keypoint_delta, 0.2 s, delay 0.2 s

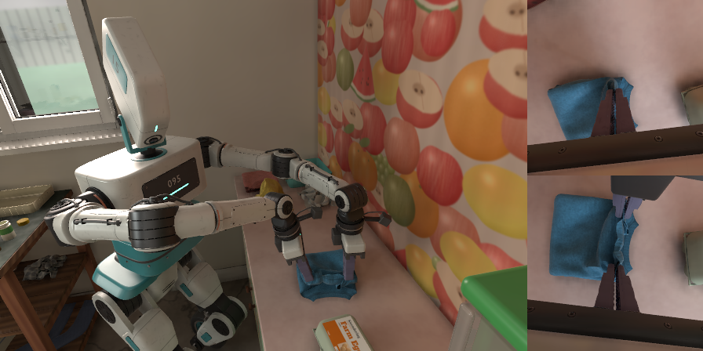R 79 636 667, 29 95 7, -2 8 -100, 4. L 191 638 666, 3 100 7, -2 7 -100, 4. Base. Camera 701, -3 43 90, 100 8 0

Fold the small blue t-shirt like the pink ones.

R500505497499500497499500506 L500507495501500500501498509 B500500500
